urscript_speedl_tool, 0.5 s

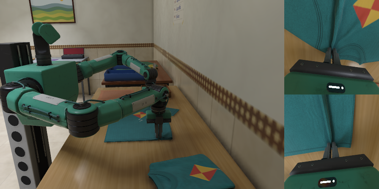R 68 479 905, 1 100 0, 100 -1 4, 5. L 48 480 1333, 0 100 0, -100 0 -4, 6. Base. Camera 497, -1 29 96, 100 2 0

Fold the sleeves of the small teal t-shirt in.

speedl(in_tool([0.003, -0.033, -0.068, 0.00, 0.00, 0.00]), a=5) # right
rq_move(241) # right
speedl(in_tool([-0.003, 0.033, -0.068, 0.00, 0.00, -0.02]), a=5) # left
rq_move(253) # left
set_base([0.000, 0.000, 0.000])
